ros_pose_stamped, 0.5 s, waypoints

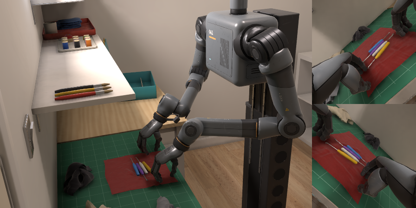R 399 -107 812, -3 -1 -100, 100 8 -3, 27, tips 16 25 124, 25 68 124, 6 69 125, -15 69 121. L 400 96 810, 1 -1 -100, -99 15 -1, 33, tips 17 -22 123, 26 -72 124, 6 -71 124, -15 -72 121. Base. Camera 732 1206 1581, -25 -89 -38, -95 29 -6
right_pose: {position: {x: 0.3991, y: -0.1068, z: 0.8120}, orientation: {x: -0.678, y: -0.735, z: 0.015, w: 0.006}}
right_gripper: {position: 0.0267}
right_thumb: {thumb_x: 0.0164, thumb_y: 0.0254, thumb_z: 0.1236}
right_index: {index_x: 0.0255, index_y: 0.0684, index_z: 0.1245}
right_middle: {middle_x: 0.0056, middle_y: 0.0688, middle_z: 0.1245}
right_ring: {ring_x: -0.0146, ring_y: 0.0690, ring_z: 0.1207}
left_pose: {position: {x: 0.4001, y: 0.0962, z: 0.8097}, orientation: {x: 0.652, y: -0.758, z: 0.007, w: 0.003}}
left_gripper: {position: 0.0329}
left_thumb: {thumb_x: 0.0168, thumb_y: -0.0221, thumb_z: 0.1232}
left_index: {index_x: 0.0258, index_y: -0.0716, index_z: 0.1244}
left_middle: {middle_x: 0.0056, middle_y: -0.0714, middle_z: 0.1243}
left_ring: {ring_x: -0.0148, ring_y: -0.0717, ring_z: 0.1211}
base: {forward: 0.0000, left: 0.0000, turn_left: 0.000}

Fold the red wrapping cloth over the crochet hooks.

right_pose: {position: {x: 0.4047, y: -0.1084, z: 0.8119}, orientation: {x: -0.696, y: -0.718, z: 0.011, w: 0.005}}
right_gripper: {position: 0.0443}
right_thumb: {thumb_x: 0.0163, thumb_y: 0.0167, thumb_z: 0.1236}
right_index: {index_x: 0.0264, index_y: 0.0764, index_z: 0.1245}
right_middle: {middle_x: 0.0056, middle_y: 0.0767, middle_z: 0.1246}
right_ring: {ring_x: -0.0154, ring_y: 0.0772, ring_z: 0.1207}
left_pose: {position: {x: 0.4040, y: 0.1002, z: 0.8098}, orientation: {x: 0.671, y: -0.741, z: 0.006, w: 0.003}}
left_gripper: {position: 0.0458}
left_thumb: {thumb_x: 0.0167, thumb_y: -0.0155, thumb_z: 0.1232}
left_index: {index_x: 0.0260, index_y: -0.0781, index_z: 0.1245}
left_middle: {middle_x: 0.0056, middle_y: -0.0772, middle_z: 0.1244}
left_ring: {ring_x: -0.0150, ring_y: -0.0775, ring_z: 0.1211}
